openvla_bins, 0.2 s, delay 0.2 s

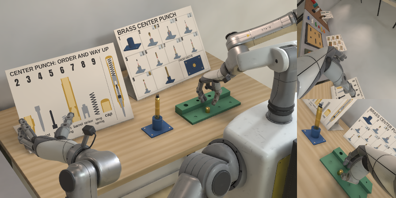R 232 5 1866, 0 84 53, -79 -32 51, 25, tips 15 30 134, 25 72 136, 7 71 135, -11 44 71. L -261 53 1243, -22 -58 78, 97 -22 11, 104, tips 9 10 133, 25 -112 135, 6 -113 135, -11 -113 131. Base. Camera 1072, -1 -84 -54

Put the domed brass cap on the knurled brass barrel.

128 136 133 128 128 128 63 128 128 128 128 128 128 128 128 128 128 128 128 128 128 128 128 128 128 255 128 128 128 128 128 128 128 128 128 128 128 128 128 128 128
